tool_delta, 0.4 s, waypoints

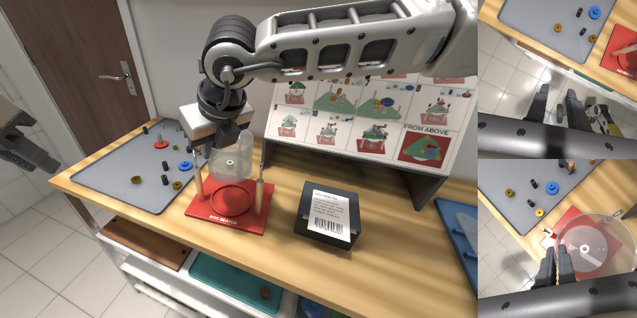R -59 232 333, -25 90 36, 81 -1 58, 5. L -306 192 242, 5 94 33, 99 0 -15, 27. Base. Camera 420, 0 60 80, 100 0 0

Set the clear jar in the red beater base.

R470499561500500500495 L500500500 B500500500
